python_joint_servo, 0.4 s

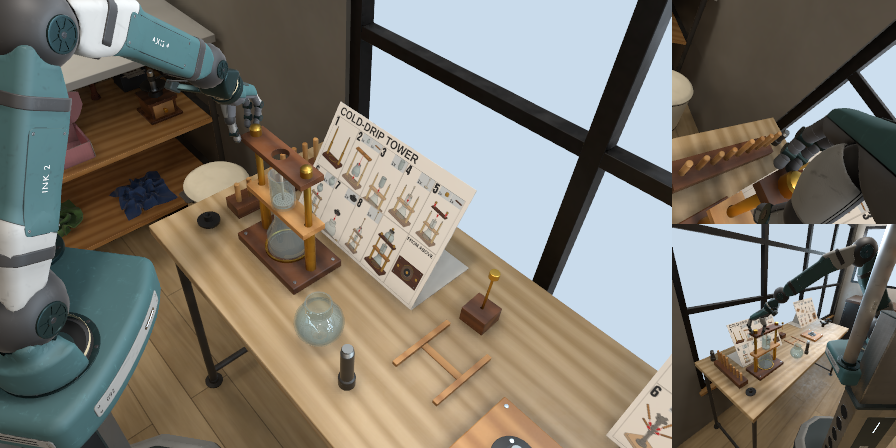R joints -77 23 106 13 0, 176 570 314, 0 0 -100, 23 97 0, 41, tips 15 20 124, 21 73 125, 5 79 126. Torso joints 677. Base. Camera 529 -365 993, -12 71 -70, 99 16 0
arm.servo_j([-1.343, 0.409, 1.848, 0.235, 0.002])
arm.gripper.move(0.041)
arm.move_thumb(0.015, 0.020, 0.124)
arm.move_index(0.021, 0.073, 0.125)
arm.move_middle(0.005, 0.079, 0.126)
torso.move(0.677)
base.move(0.000, 0.000, 0.000)

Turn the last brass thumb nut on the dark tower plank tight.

arm.servo_j([-1.275, 0.415, 1.836, 0.250, 0.002])
arm.gripper.move(0.037)
arm.move_thumb(0.015, 0.019, 0.124)
arm.move_middle(0.004, 0.070, 0.125)
